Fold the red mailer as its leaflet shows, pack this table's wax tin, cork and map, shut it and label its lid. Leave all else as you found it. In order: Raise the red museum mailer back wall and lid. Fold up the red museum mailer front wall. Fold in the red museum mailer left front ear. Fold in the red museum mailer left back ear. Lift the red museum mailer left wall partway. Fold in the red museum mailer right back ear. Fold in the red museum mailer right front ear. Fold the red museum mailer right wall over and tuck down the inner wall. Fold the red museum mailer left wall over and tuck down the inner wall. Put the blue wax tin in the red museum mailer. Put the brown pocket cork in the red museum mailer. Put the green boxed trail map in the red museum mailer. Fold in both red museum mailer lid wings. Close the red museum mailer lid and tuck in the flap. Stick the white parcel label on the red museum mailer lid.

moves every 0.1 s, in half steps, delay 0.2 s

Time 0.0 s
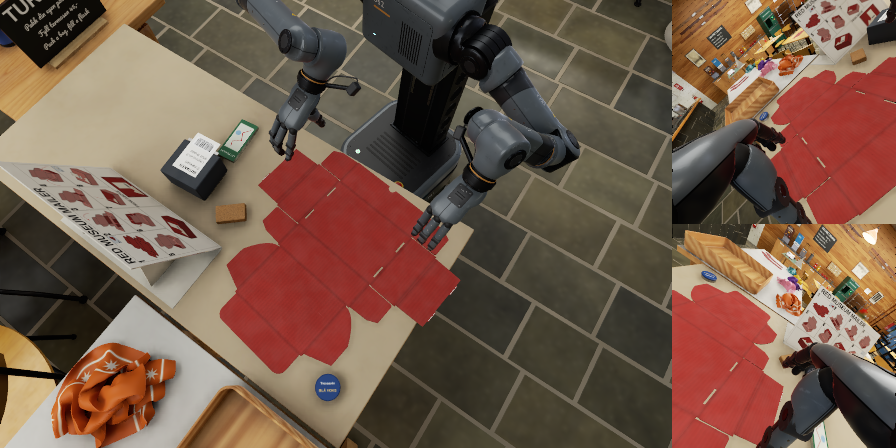C569 R472713379500600500428500431096t517487622i529606624m506607625r482607621e439676469 L548715327500600499572500569096t517513622i529394623m506393625r482393621e625727376

hold
R500496500 L500496500
R500490500e500490500 L500490500e500490500
R500480500e500478500 L500480500e500478500
R500470500e500468500 L500470502e501468502
R500460502e500462500 L500460502e500460500
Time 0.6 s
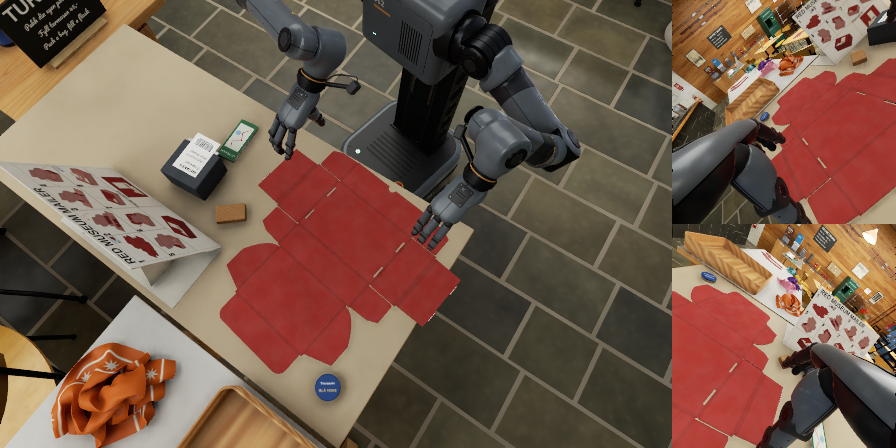C569 R472711379500600500428500431096t517487622i529606624m506607625r482607621e439673469 L548713327500600499572500569096t517513622i529394623m506393625r482393621e625725376

R500452502e500456500 L500450500e499456498
R500448500e502452500 L500446500e497452495
R500450500e502454500 L500450500e499454498
R500456500e500458500 L502456500e500458500
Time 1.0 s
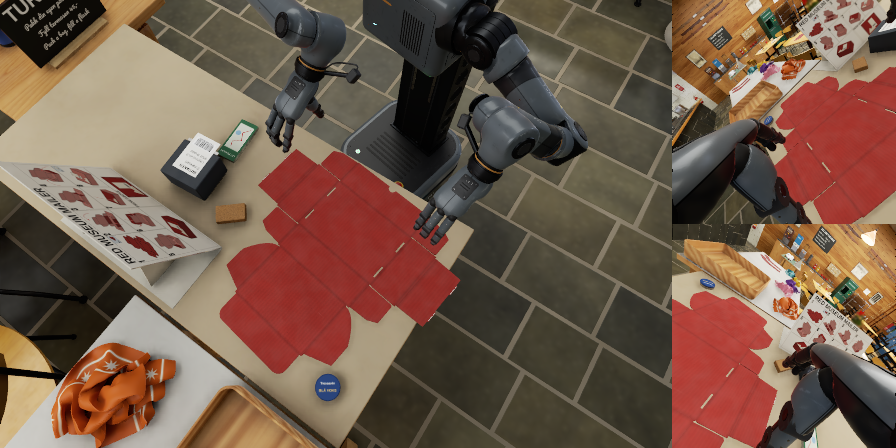C569 R472701379500600500427500431096t517487622i529606624m506607625r482607621e439664469 L548702327500600499572500569096t517513622i529394623m506393625r482393621e625715375

R500458500e500458500 L500458500e500458500
R500458500e500458500 L500458502e500458500
R502460500e500460500 L500460500e501460502
R502458500e500458500 L500460500e501460502
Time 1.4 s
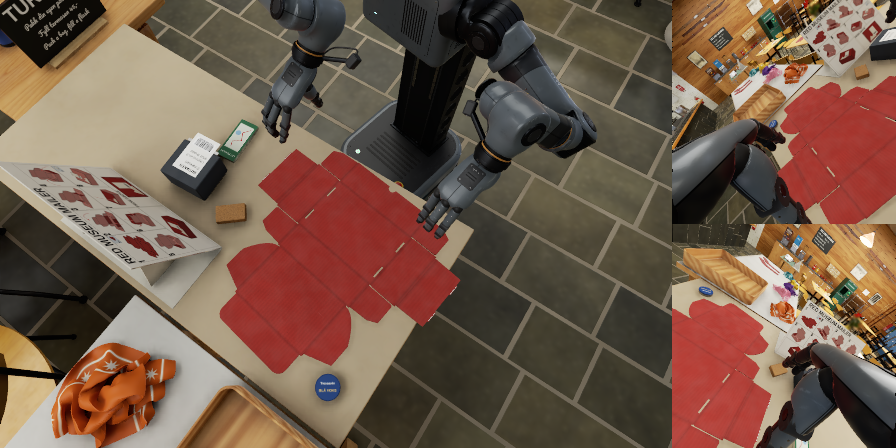C569 R472690379500600500427500431096t517487622i529606624m506607625r482607621e439655469 L548692327500600499572500569096t517513622i529394623m506393625r482393621e625706375

R500458500e500458500 L500458500e500458500
R500460500e500458500 L500460500e500460500
R500460502e500460500 L500460500e500460500
R500458502e500460500 L500458502e500458500
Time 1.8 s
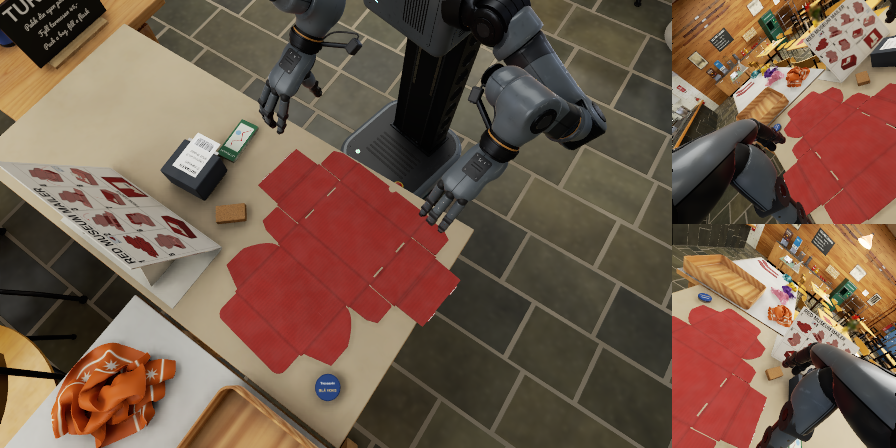C569 R472682379500600500427500431096t517487622i529606624m506607625r482607621e439646469 L548684327500600499572500569096t517513622i529394623m506393625r482393621e625697375

R500458500e500458500 L500458502e500458500
R500458500e500458500 L500460500e500460500
R500460500e500460500 L500462500e500460500
R500460500e500462500 L500460500e500460500
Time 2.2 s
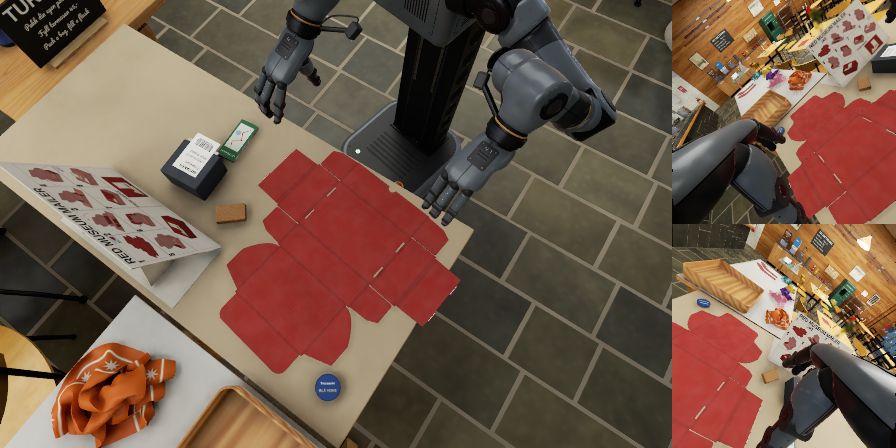C569 R472673379500600500428500431096t517487622i529606624m506607625r482607621e439637469 L548675327500600499572500569096t517513622i529394623m506393625r482393621e625688375

R500462500e500462500 L500460500e500460500
R500462500e500462500 L500460500e500462500
R500462502e500462500 L500462500e500462502
R500464500e498460500 L500466500e501462504
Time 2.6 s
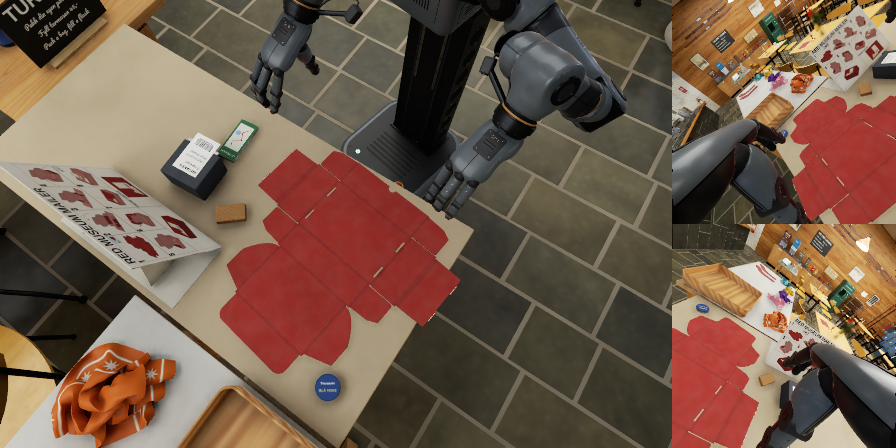C569 R472663379500600500427500431096t517487622i529606624m506607625r482607621e439628469 L548665327500600499572500569096t517513622i529394623m506393625r482393621e625680375

R500474500e498464500 L500474502e502468507
R500484500e500478500 L500482502e501480504
hold
hold
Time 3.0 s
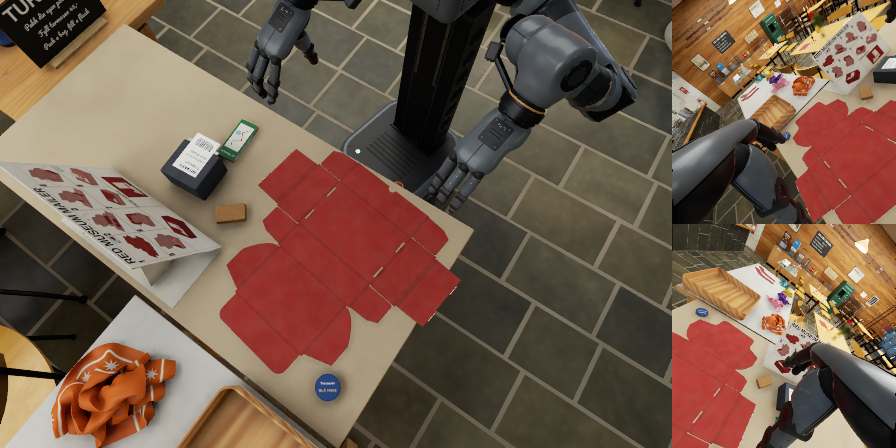C569 R472659379500600500428500431096t517487622i529606624m506607625r482607621e439621469 L548661327500600499572500569096t517513622i529394623m506393625r482393621e625673376

R500498500
hold
hold
hold
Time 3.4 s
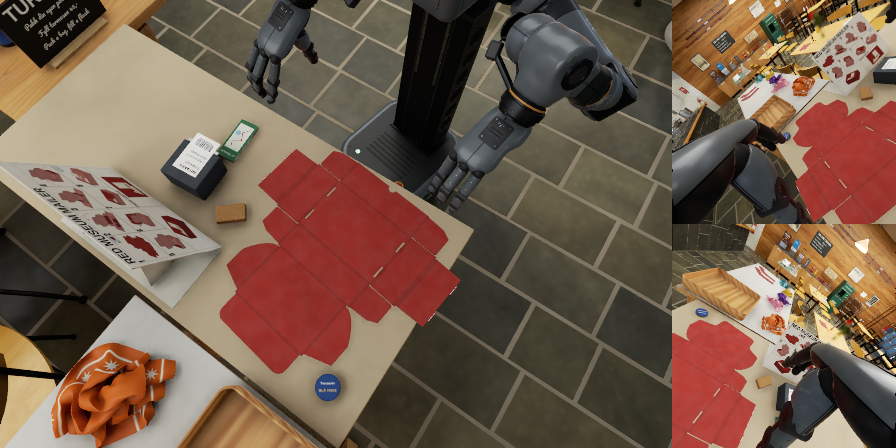C569 R472659379500600500428500431096t517487622i529606623m506607625r482607621e439621469 L548661327500600499572500569096t517513622i529394623m506393625r482393621e625673376

hold
hold
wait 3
B498500505
B495500514
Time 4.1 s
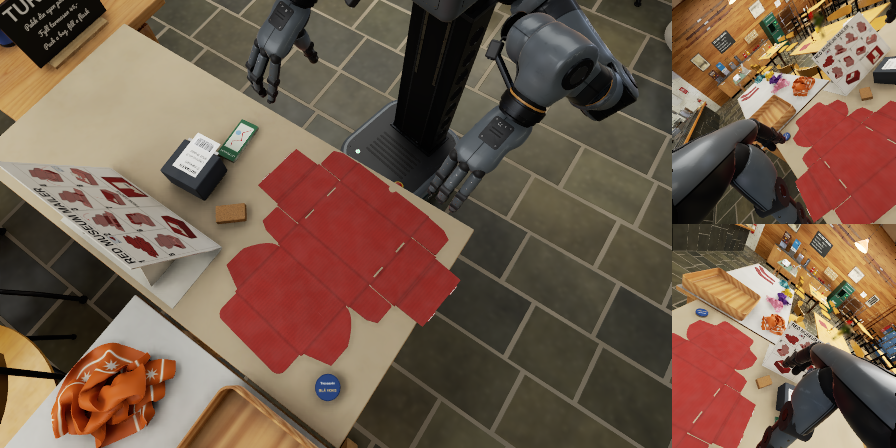C569 R472658379500600500427500431096t517487622i529606623m506607625r482607621e439621469 L548660327500600499572500569096t517513622i529394623m506393625r482393621e625673376

B491500525
R506498501 L508498502 B487500536
B483499546
R506498501 B479499555
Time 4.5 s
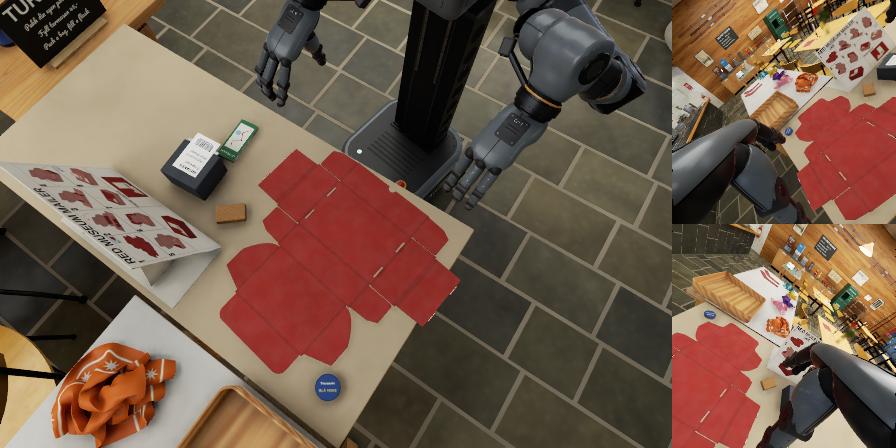C569 R483659375500600500433500426096t517487622i529606623m506607625r482607621e442621464 L563660330500600499566500575096t517513622i529394623m506393625r482393621e634673383

R504498501 B476499561
L503498503 B474498567
R501498502 B473498573
B471498577
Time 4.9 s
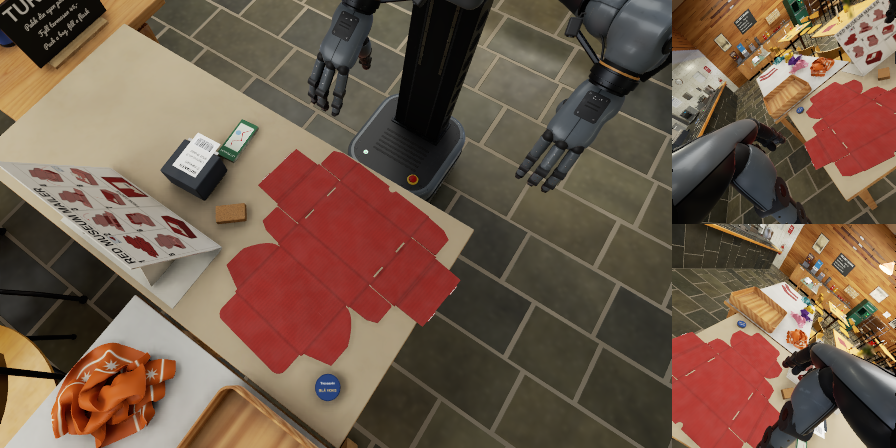C569 R507659372500600500446500416096t517487622i529606623m506607625r482607621e454621452 L594660340500600499553500585096t517513622i529394623m506393625r482393621e657673406

B470498578
B470497580
B470497580
B470497577
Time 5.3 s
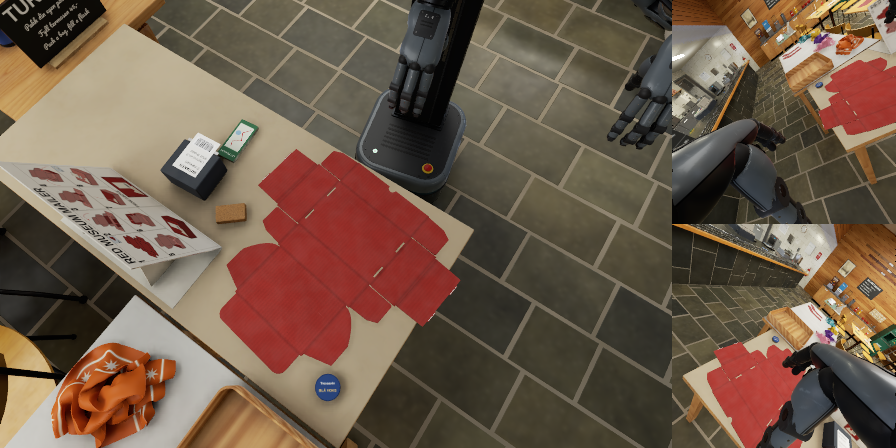C569 R543659373500600500468500405096t517487622i529606623m506607625r482607621e471621438 L634660363500600500532500595096t517513622i529394623m506393625r482393621e679673442

B471498572
B473498567
B476498562
B479498556
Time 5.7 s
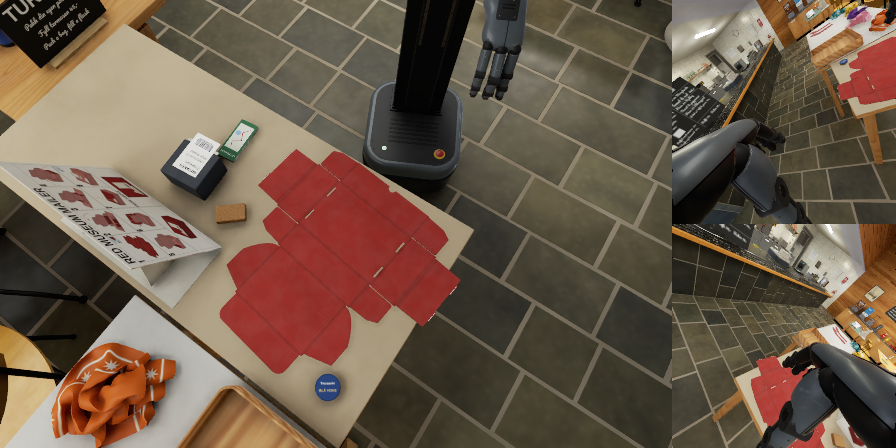C569 R575658383500600500490500401096t517487622i529606623m506607625r482607621e491621430 L666660394500600499510501600096t517513622i529394623m506393625r482393621e692673481

B482499547
R497500497 B485499538
L497500497 B489499529
L495500495 B493499520
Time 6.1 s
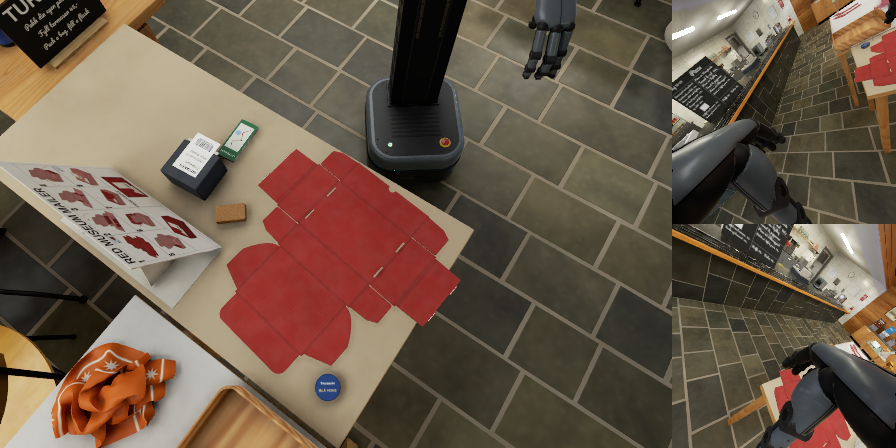C569 R595658394500600500506500400096t517487622i529606623m506607625r482607621e504621427 L684660420500600499494501600096t517513622i529394623m506393625r482393621e696673507

R497502497 B497499509
B503499502
R497502495 B514499500
B526499502
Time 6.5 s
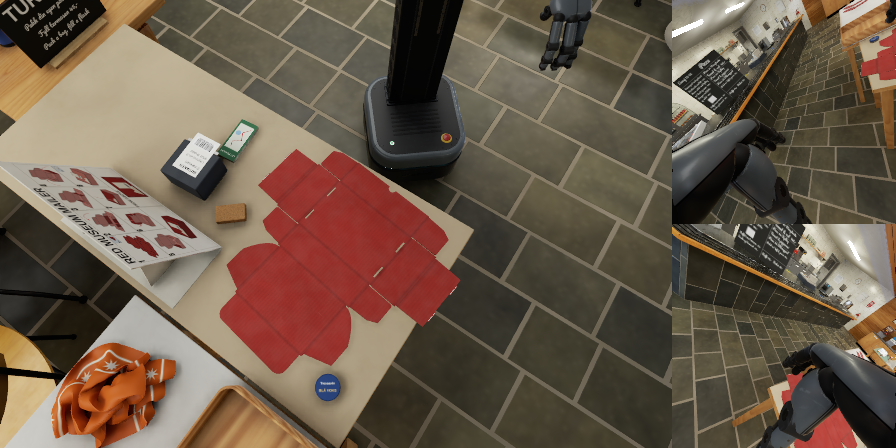C569 R598658396500600500508500400096t517487622i529606624m506607625r482607621e507621427 L686660423501600499491501600096t517513622i529394623m506393625r482393621e696673513

B537500505
B547500507
L502504492 B555500506
B560500504
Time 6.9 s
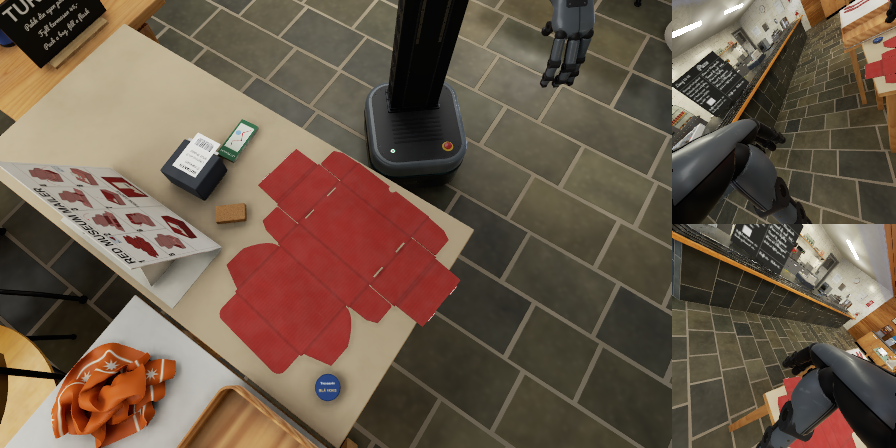C569 R598658381500600499508499400096t517487622i529606623m506607625r482607621e507621412 L686660408501600499492501600096t517513622i529394623m506393625r482393621e697673497

B563500504
B565501503
B565501503
B562501502
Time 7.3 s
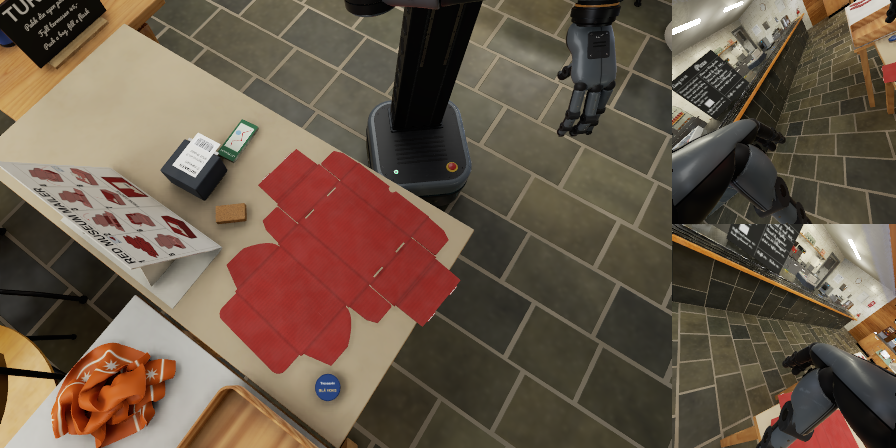C569 R601658350500600500508500400096t517487622i529606623m506607625r482607621e510621385 L689660377501600500491500600096t517513622i529394623m506393625r482393621e699673471

B556501500
B549501500
B541500500
B531500499
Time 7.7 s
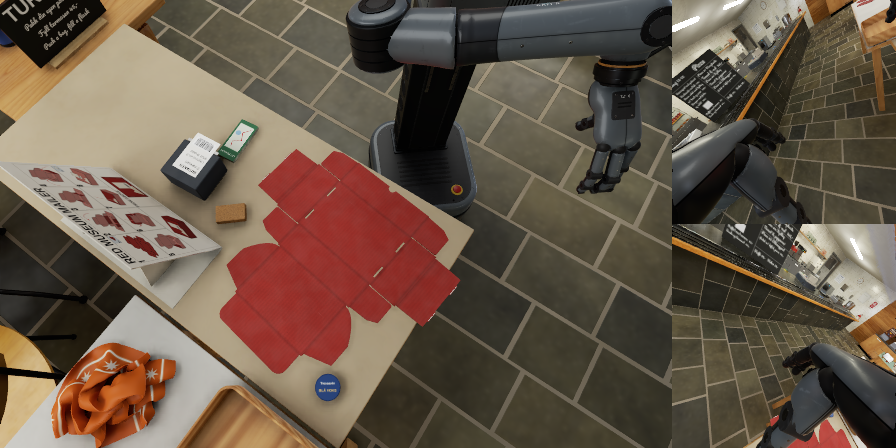C569 R604659326500600500509500400096t517487622i529606623m506607625r482607621e512621360 L692661353501600500491500600096t517513622i529394623m506393625r482393621e702673447

B519500499
hold
B501500493
B499500482
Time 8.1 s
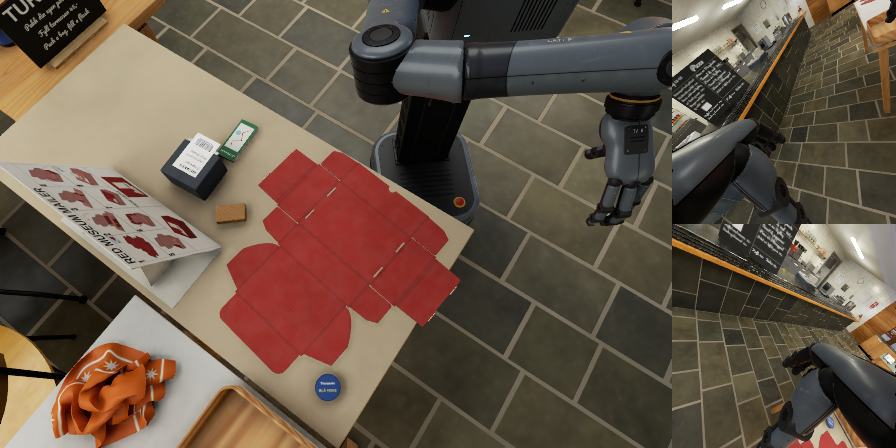C569 R604659318500600500509500400096t517487622i529606623m506607625r482607621e513621350 L692661346501600500491500600096t517513622i529394623m506393625r482393621e702673437

B500500468
R495502495 L495500495 B500500455
L494502492 B500500445
R495500497 L495500495 B500500438
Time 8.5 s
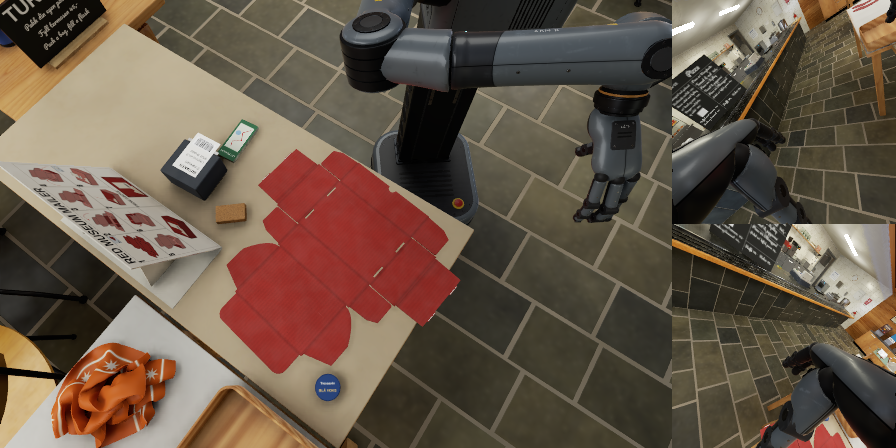C569 R595658318500600500501500400096t517487622i529606623m506607625r482607621e506621356 L685660339500600499499501600096t517513622i529394623m506393625r482393621e701673428

B500500432
R499498506 B500500427
B500500423
L498500500 B500500422
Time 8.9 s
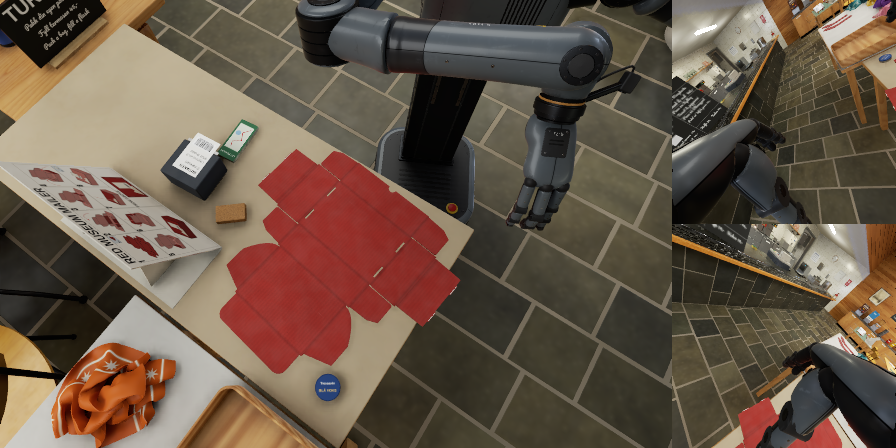C569 R564658318500600500478500402096t517487622i529606623m506607625r482607621e489621372 L657660317500600499522500598096t517513622i529394623m506393625r482393621e695673403

R497500497 B500500422
B500500424
B499500428
B499500435
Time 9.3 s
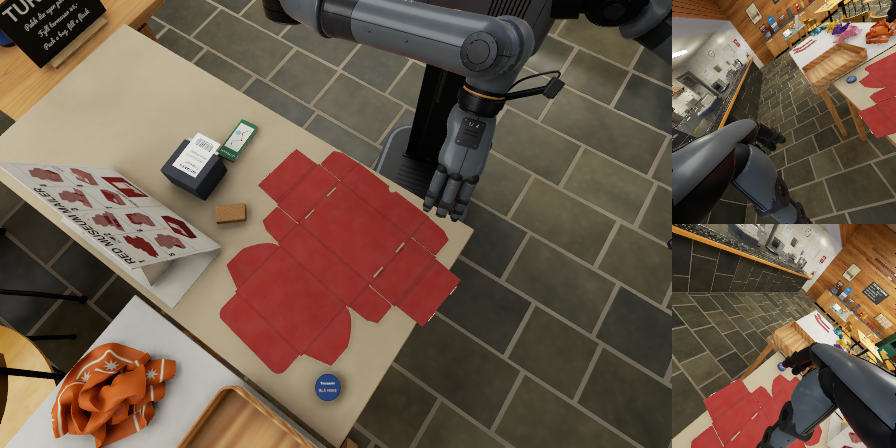C569 R538658323500600500459500409096t517487622i529606623m506607625r482607621e474621395 L628660303500600500541500591096t517513622i529394623m506393625r482393621e682673377

B500500444
R504500501 B500500453
B500500464
L504500501 B500500476
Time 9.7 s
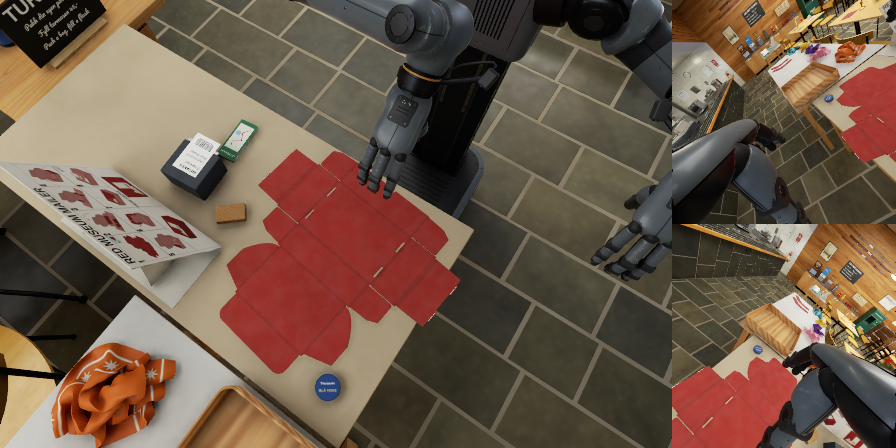C569 R517658332500600500443500418096t517487622i529606623m506607625r482607621e467621414 L602660297500600499556500583096t517513622i529394623m506393625r482393621e668673360

B500500488
R504498499 L506500501
hold
R502500499
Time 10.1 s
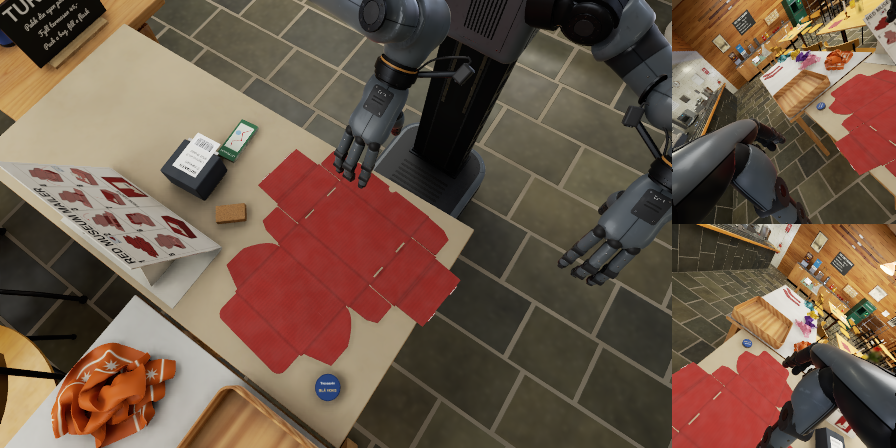C569 R512658335500600500439500420096t517487622i529606623m506607625r482607621e465621419 L596660296500600499560500580096t517513622i529394623m506393625r482393621e664673356

L498500500
hold
hold
hold
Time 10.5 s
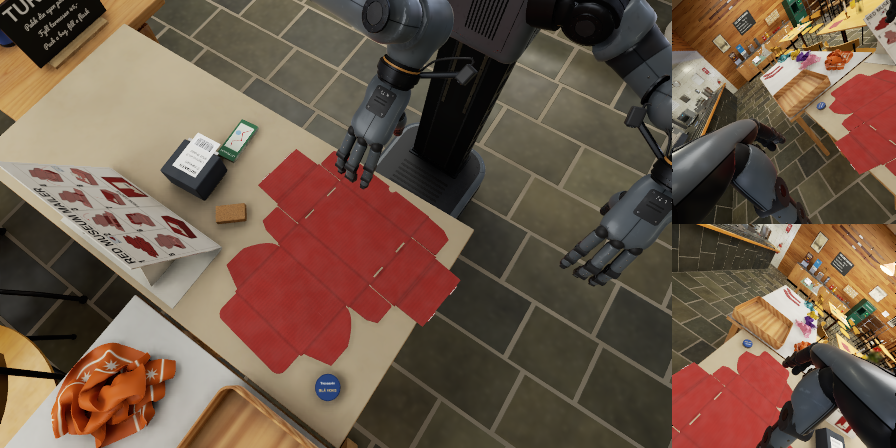C569 R512658335500600500439500420096t517487622i529606623m506607625r482607621e466621419 L596660296500600499560500580096t517513622i529394623m506393625r482393621e664673357

hold
hold
hold
hold
hold
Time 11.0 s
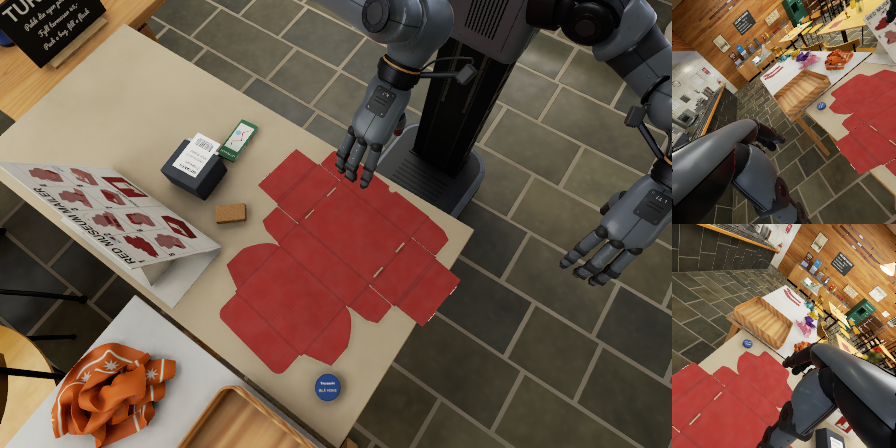C569 R512658335500600500439500420096t517487622i529606623m506607625r482607621e465621419 L596660296500600499560500580096t517513622i529394623m506393625r482393621e664673357

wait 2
R504504501499500496500
R508512502499500487500
R513520505501500478500e487516511
R519524509501502469500e484520515
R524528510500504459500e478528522
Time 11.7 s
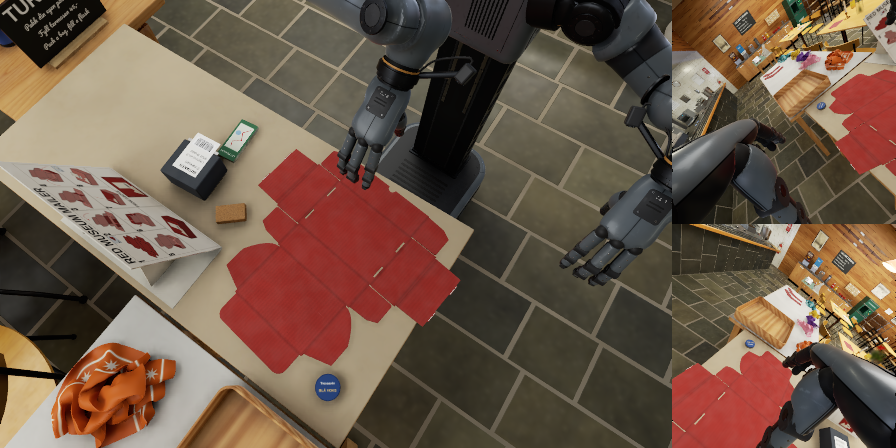C569 R514660335506600500440503420096t517487622i529606623m506607625r482607621e464623420 L596660296500600499560500580096t517513622i529394623m506393625r482393621e664673357

R532528512500506449500e475538525
R534524512500510440500e472546532
R536518515500516432500e473550537
R536508515502522422500e470552548
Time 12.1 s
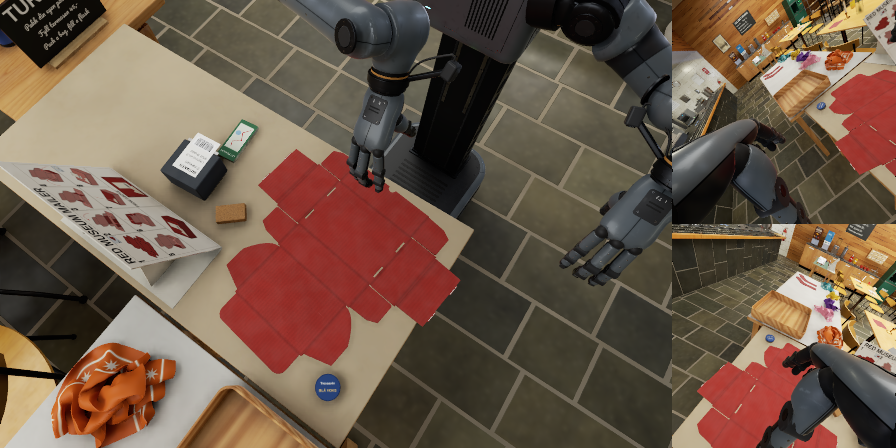C569 R521666337538592499441524423096t517487622i529606623m506607625r482607621e459631426 L596660296500600499560500580096t517513622i529394623m506393625r482393621e664673357

R530496513504528415500e473556553
R517482508506536409500e472558565
R497470503509544401500e477560571
R472464497513552396500e481562578
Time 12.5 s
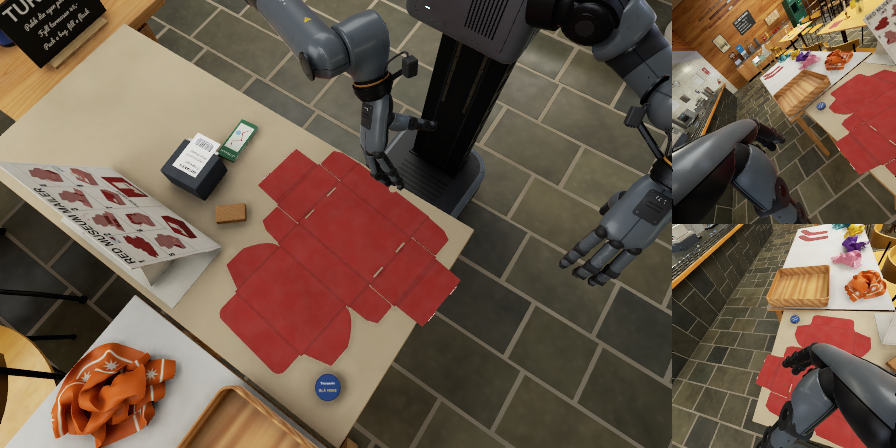C569 R530665340582556489452557433096t517487622i529606623m506607625r482607621e453642437 L596660296500600499560500580096t517513622i529394623m506393625r482393621e664673357

R441464490516560393500e485556587
R405472485520568390500e493552591
R370488485523576388500e499548597
R337516494527582389500e505540600
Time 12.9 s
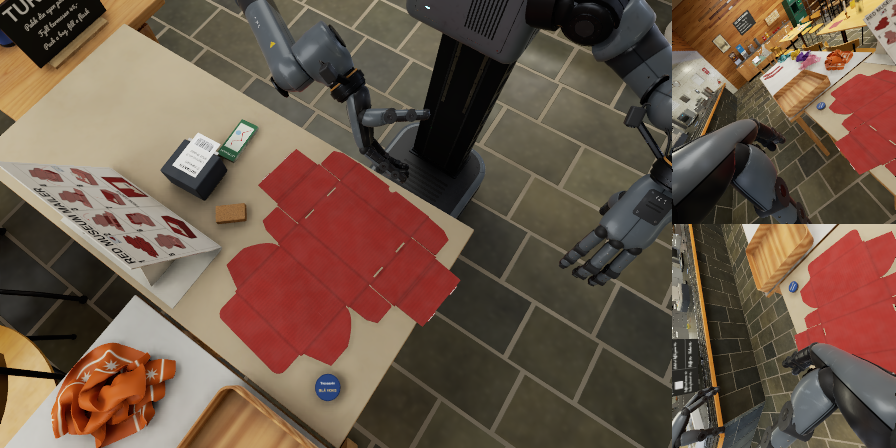C569 R522656337588489454487588454096t517487622i529606623m506607625r482607621e450654455 L596660296500600499560500580096t517513622i529394623m506393625r482393621e664673357

R310552510531590390500e510532603
R292592534534596393500e515518600
R289628566537600398500
R300662604540606403500
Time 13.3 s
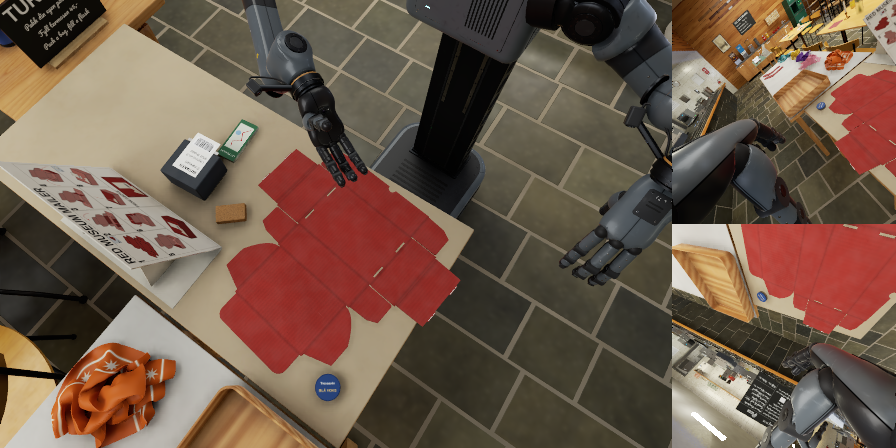C569 R476664337504459409543583464096t517487622i529606623m506607625r482607621e452660476 L596660296500600499560500580096t517513622i529394623m506393625r482393621e664673357

R328666623536608404500e524502572
R369642610520608398500e520522538
R410610581502606398500e514538510
R446586553490600403500e511550490
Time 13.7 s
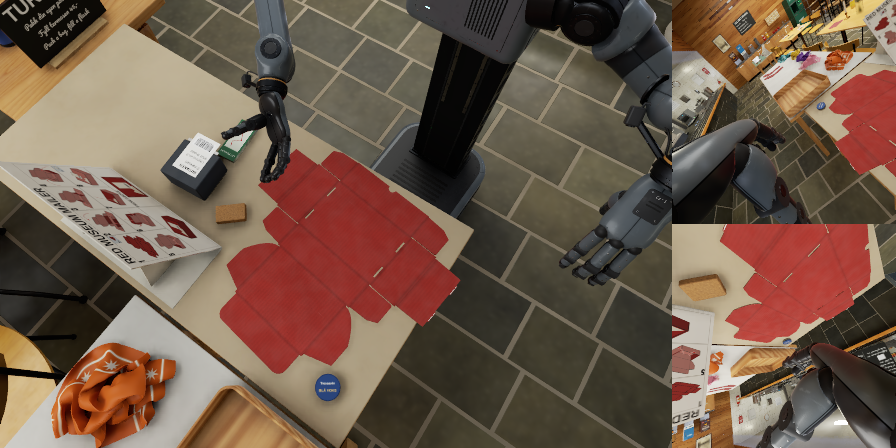C569 R439695358431502428559559445096t517487622i529606623m506607625r482607621e456661491 L596660297500600499560500580096t517513622i529394623m506393625r482393621e664673357

R474566531484592412500e510554478
R495550513478584419500e511556470
R510540500477578425500e512554466
R519538496480572431500e513552464
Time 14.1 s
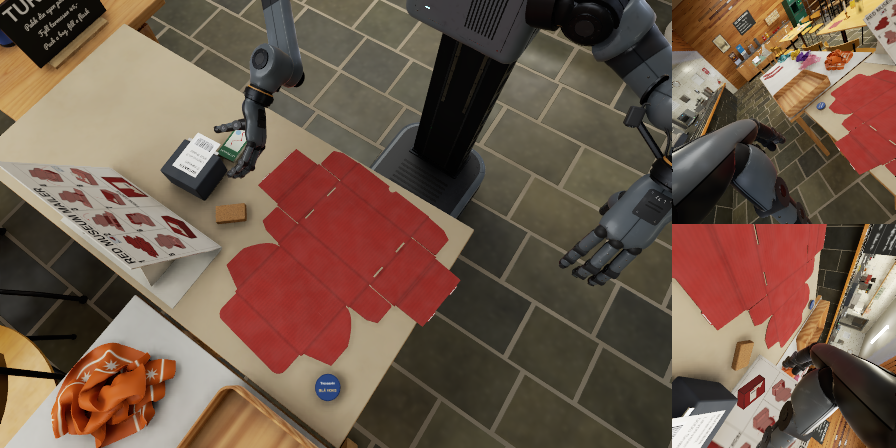C569 R429714370419556483532517407096t517487622i529606623m506607625r482607621e459672487 L596660296500600499560500580096t517513622i529394623m506393625r482393621e664673357

R526534494482568438500e514546466
R530530495485564443500e516540469
R532526493488558448500e515536471
R532522493490552454500e515532473
